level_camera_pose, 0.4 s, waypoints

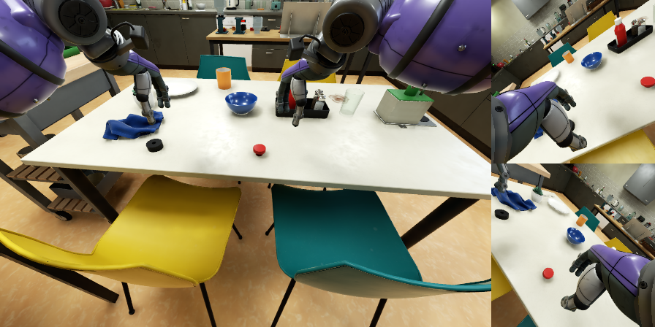R 106 218 410, 0 100 -1, -26 1 97, 51, tips 15 14 124, 24 80 125, 6 80 125, -10 40 66. L -208 207 407, 1 100 -1, -2 -1 -100, 64, tips 15 -7 125, 23 -86 126, 7 -86 125, -10 -41 66. Base. Head 0 43. Camera 399, 0 68 73, 100 0 0
R527555352500600499474501597051t500500500i500500500m500500500r500500500 L448552352501600499498499400064t500500500i500500500m500500500r500500500 B500500500 E500500

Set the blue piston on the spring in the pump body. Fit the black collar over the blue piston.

R512583367501600500482500598051r500500499 L427579372500600500539500408064r500500499
